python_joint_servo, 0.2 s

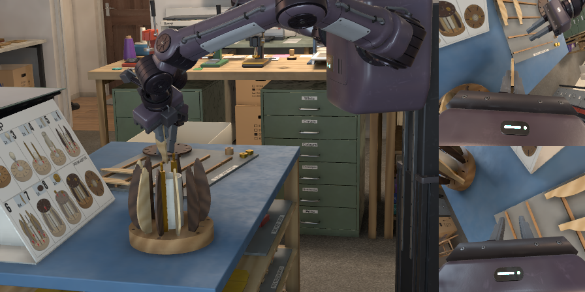R joints 106 54 -122 98 -41 20 -76, 546 -180 111, 17 49 -86, 60 -74 -31, 31. L joints 115 31 -130 84 -25 47 -68, 567 48 203, -8 -64 -76, -78 -43 45, 4. Torso joints 771. Base. Camera 668 1697 574, -14 -96 -24, -99 15 -4
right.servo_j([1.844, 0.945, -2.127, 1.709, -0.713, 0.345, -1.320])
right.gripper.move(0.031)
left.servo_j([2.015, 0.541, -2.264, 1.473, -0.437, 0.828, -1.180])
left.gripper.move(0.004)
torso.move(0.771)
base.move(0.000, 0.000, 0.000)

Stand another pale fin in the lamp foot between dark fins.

right.servo_j([1.837, 0.859, -2.116, 1.601, -0.855, 0.336, -1.070])
left.servo_j([2.043, 0.654, -2.242, 1.532, -0.517, 0.764, -1.552])
left.gripper.move(0.000)
torso.move(0.770)
